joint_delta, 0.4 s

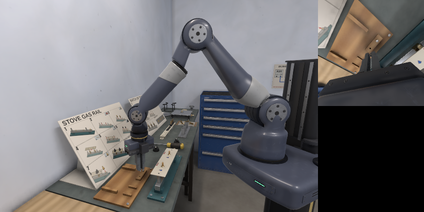R joints 24 51 86 0 42 -129, 491 -193 66, 1 0 -100, -96 -26 -1, 8. Torso joints 546. Base. Camera 631 390 438, -36 -91 -20, -93 37 -2

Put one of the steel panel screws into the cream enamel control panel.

R444390597502512262493 B500500500
